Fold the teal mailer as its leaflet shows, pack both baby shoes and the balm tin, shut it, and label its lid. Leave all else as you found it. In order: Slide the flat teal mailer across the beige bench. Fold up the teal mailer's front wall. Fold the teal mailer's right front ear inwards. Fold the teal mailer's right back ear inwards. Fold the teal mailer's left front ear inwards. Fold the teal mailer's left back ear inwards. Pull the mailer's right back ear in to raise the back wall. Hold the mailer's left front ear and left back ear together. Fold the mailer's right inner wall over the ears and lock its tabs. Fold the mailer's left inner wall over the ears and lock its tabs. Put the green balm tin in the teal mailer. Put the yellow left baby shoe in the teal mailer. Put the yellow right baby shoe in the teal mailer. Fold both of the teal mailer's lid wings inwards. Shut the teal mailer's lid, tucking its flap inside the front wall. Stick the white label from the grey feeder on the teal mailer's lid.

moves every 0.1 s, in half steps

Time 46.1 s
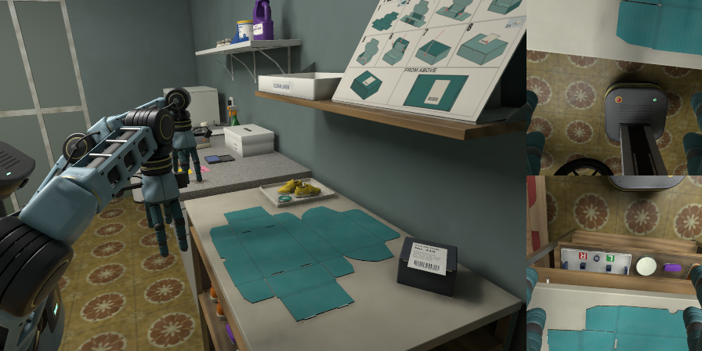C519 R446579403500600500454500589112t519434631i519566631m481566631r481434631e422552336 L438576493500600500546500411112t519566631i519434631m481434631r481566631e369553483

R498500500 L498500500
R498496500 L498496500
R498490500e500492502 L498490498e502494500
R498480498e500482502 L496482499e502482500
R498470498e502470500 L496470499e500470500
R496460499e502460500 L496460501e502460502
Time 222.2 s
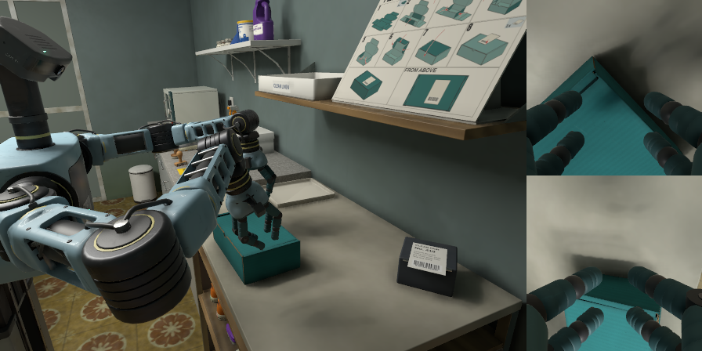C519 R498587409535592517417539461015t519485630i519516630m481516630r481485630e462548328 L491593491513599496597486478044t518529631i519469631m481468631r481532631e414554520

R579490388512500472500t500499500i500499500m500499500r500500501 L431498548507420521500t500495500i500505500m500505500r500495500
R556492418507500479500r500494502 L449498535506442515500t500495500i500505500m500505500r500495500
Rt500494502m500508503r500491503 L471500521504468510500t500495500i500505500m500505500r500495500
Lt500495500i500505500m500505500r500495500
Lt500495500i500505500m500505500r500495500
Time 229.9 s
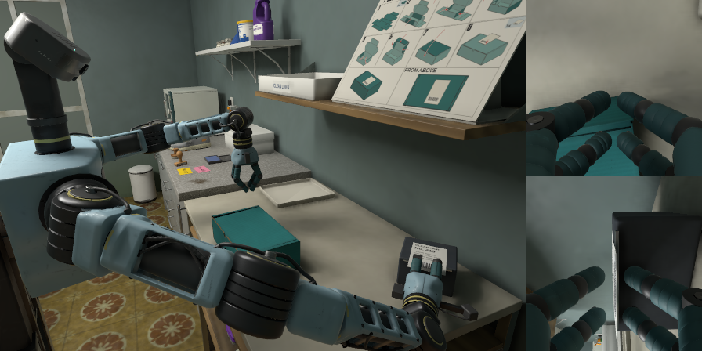C519 R585609406549504587498600497012t519487631i519515631m481514631r481486631e493568341 L483593504504600503596495526004t518510631i519490631m481490631r481510631e407553518

Rt500505500i500496500m500495500r500505500
Rt500505500i500496500m500495500r500505500
Rt500505500i500496500m500495500r500505500
Rt500505500i500496500m500495500r500505500
Ri500496500m500496500r500504500
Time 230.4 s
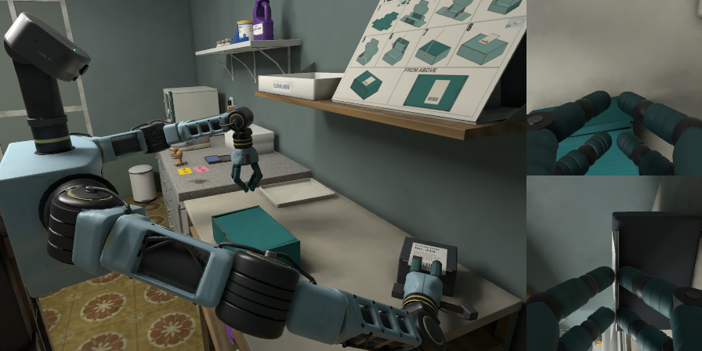C519 R585609406549504587498600497000t519494631i519509631m481508631r481492631e493568341 L483593504504600503596495526004t518510631i519490631m481490631r481510631e407553518

Rt500500499i500495500r500500499
Rt500503499i500496499m500495498r500504498
Rt500508496i500490495m500488494r500512494
Rt500513493i500485491m500483490r500519490
Rt500513493i500483490m500482489r500520489
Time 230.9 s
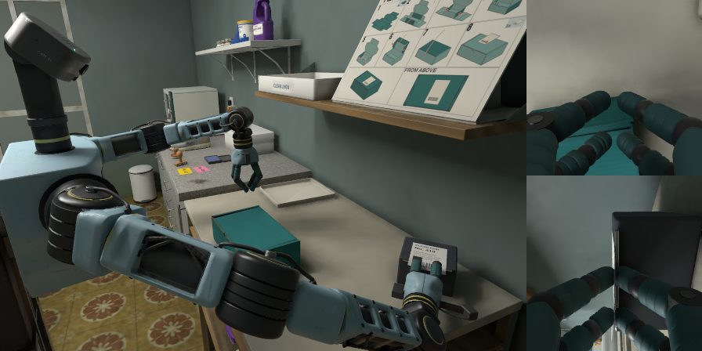C519 R585609406549504587498600497000t519495631i519506631m481506631r481494631e493568341 L483593505504600503596495526004t518510631i519490631m481490631r481510631e407553518

Rm500482490r500519490
hold
Rr500518491
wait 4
R496498499
hold
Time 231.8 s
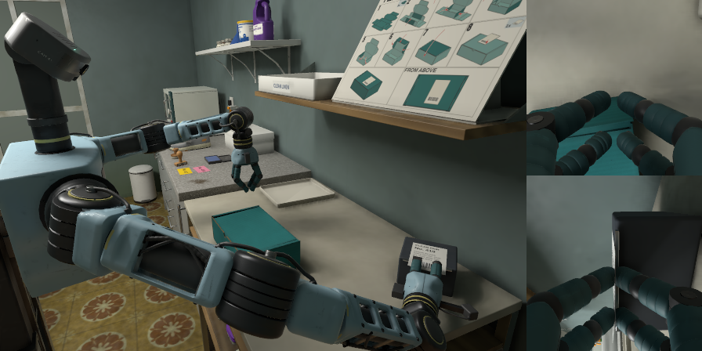C519 R585609406549504587498600497000t519495630i519506630m481506631r481495631e493568341 L483593505504600503596495526004t518510631i519490631m481490631r481510631e407553518

hold
R484498478
R473498458
R453498424
R438492405
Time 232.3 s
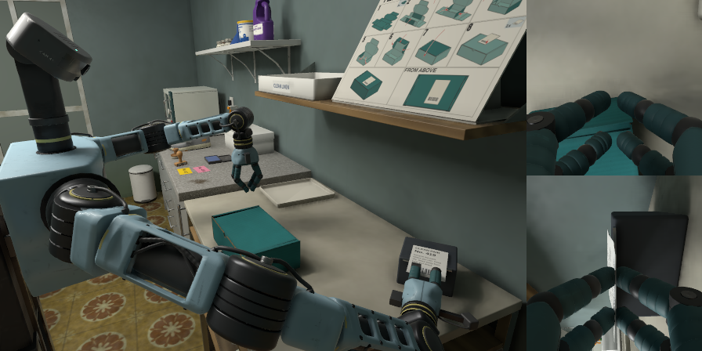C519 R580609399550504587498600497000t519495630i519506630m481506631r481495631e491567335 L483593505504600503596495526004t518510631i519490631m481490631r481510631e407553518

R429480414
R425462447
R428440508
R433422561500500500500
R431426602500504500500
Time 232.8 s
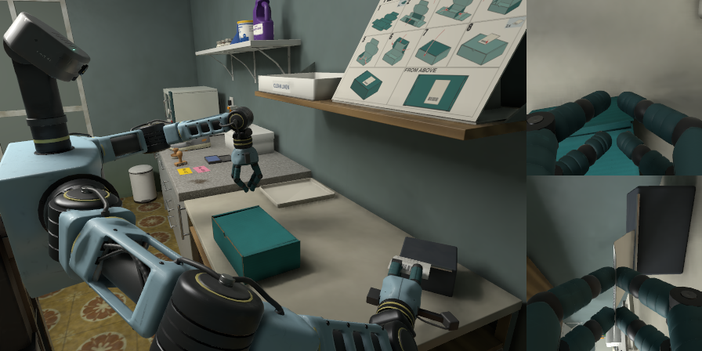C519 R567600396550504586498600497000t519495630i519506630m481506631r481495631e481559317 L483593504504600503596495526004t518510631i519490631m481490631r481510631e407553518

R424438618500508500500
R415456623498512502500
R408470620496512503500
R404478621497512505500e517504518
R404482621497514505500e532500535
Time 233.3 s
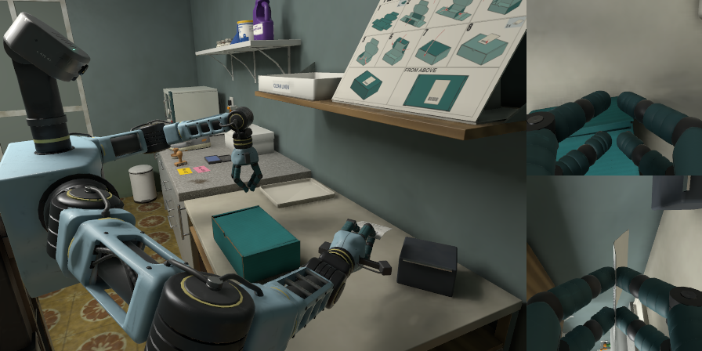C519 R550592420558505582496600497000t519495630i519506630m481506631r481495631e480559315 L483593504504600503596495526004t518510631i519490631m481490631r481510631e407553518

R402482619497516505500
R395488614493518505500
R382496600491522506500
R370500586491526508500t500511495m500481489
R362504575491528508500
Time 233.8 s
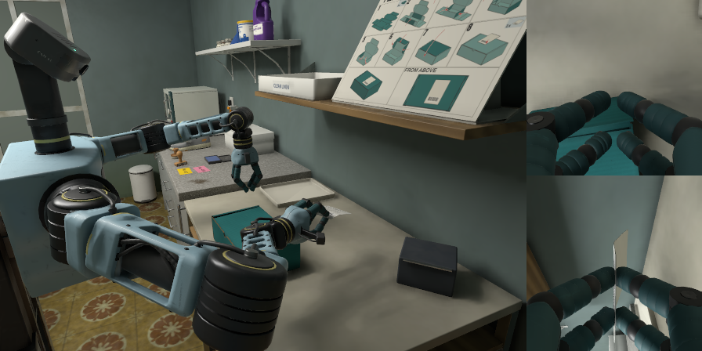C519 R528590442569510572492599494000t519495630i519506630m481506631r481495631e489559328 L483593505504600503596495526004t518510631i519490631m481490631r481510631e407553518

R357504570491528508500
R356504564491528508500e545530653
R353504558493530507500
R352504540493532507500
R351506520493536507500
